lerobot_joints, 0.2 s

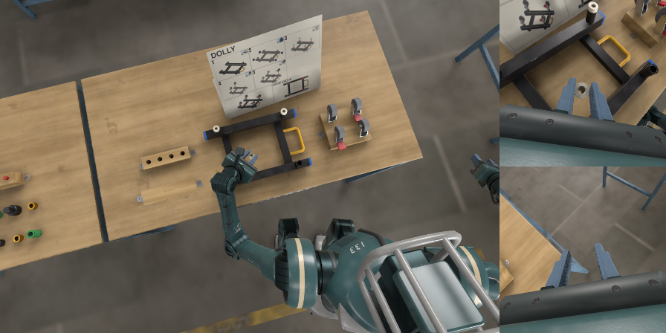R joints 83 100 -72 138 -118 75 62, 393 -421 1060, 64 -25 -73, -36 -93 0, 38. L joints 6 29 30 124 64 -102 153, 417 345 971, 58 -40 -71, -58 -82 -1, 23. Torso joints 387. Base. Camera 196 344 1990, 17 0 -98, 2 -100 0
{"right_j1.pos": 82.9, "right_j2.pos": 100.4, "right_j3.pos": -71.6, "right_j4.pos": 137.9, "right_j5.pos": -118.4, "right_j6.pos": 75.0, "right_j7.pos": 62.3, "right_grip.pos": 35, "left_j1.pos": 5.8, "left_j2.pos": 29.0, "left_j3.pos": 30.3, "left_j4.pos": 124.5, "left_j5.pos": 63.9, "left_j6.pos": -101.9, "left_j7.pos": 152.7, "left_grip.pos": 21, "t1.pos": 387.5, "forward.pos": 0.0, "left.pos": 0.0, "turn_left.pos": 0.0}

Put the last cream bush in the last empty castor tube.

{"right_j1.pos": 82.9, "right_j2.pos": 100.4, "right_j3.pos": -71.6, "right_j4.pos": 137.8, "right_j5.pos": -118.4, "right_j6.pos": 74.9, "right_j7.pos": 62.3, "right_grip.pos": 35, "left_j1.pos": 6.2, "left_j2.pos": 29.8, "left_j3.pos": 24.0, "left_j4.pos": 128.7, "left_j5.pos": 67.8, "left_j6.pos": -101.9, "left_j7.pos": 154.2, "left_grip.pos": 0, "t1.pos": 387.8, "forward.pos": 0.0, "left.pos": 0.1, "turn_left.pos": 0.0}
